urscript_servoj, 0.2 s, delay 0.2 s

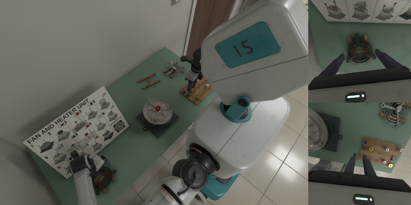R joints 101 56 -103 130 -88 82 68, 344 -206 953, 0 1 -100, 9 -100 -1, 27. L joints 107 90 -123 107 -95 75 28, 352 480 871, 0 0 -100, 17 -99 0, 125. Torso joints 391. Camera 59 388 1809, 37 -37 -85, -71 -71 0
servoj([1.7646, 0.9764, -1.8036, 2.2652, -1.5345, 1.4370, 1.1874]) # right
rq_move(201) # right
servoj([1.8649, 1.5655, -2.1442, 1.8692, -1.6517, 1.3028, 0.4839]) # left
rq_move(6) # left
set_torso([0.391])

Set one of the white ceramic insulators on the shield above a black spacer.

servoj([1.6965, 1.3696, -1.8774, 2.3021, -1.6764, 1.4179, 0.8354]) # right
servoj([1.8659, 1.5654, -2.1434, 1.8701, -1.6527, 1.3048, 0.4850]) # left
